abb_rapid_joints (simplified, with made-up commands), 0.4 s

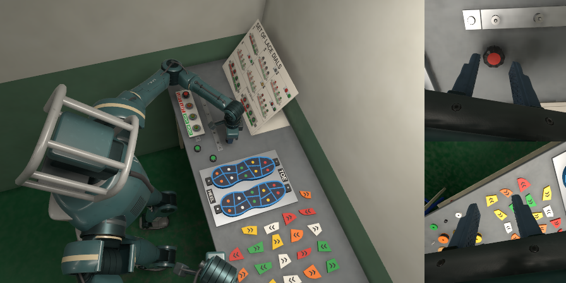R joints 129 63 -97 115 -62 107 -124, 350 -270 311, 0 0 -100, 0 100 0, 44. L joints 62 58 -68 103 75 -92 42, 449 300 39, 0 2 -100, 0 100 2, 40. Torso joints 409. Base. Camera 317 -295 1156, 4 45 -89, 100 -4 3
T_ROB_R: MoveAbsJ [128.8,62.7,-97.0,115.4,-61.5,106.8,-124.1], v10, fine, tool0;
T_ROB_R: g_MoveTo 44.1;
T_ROB_L: MoveAbsJ [62.0,58.1,-68.0,102.9,74.7,-91.6,41.8], v10, fine, tool0;
T_ROB_L: g_MoveTo 40.3;
Set_torso [409.2];
Set_base [0.0,0.0,0.0];

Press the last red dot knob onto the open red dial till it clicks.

T_ROB_L: MoveAbsJ [59.8,57.8,-68.6,102.2,73.3,-88.8,41.5], v50, fine, tool0;
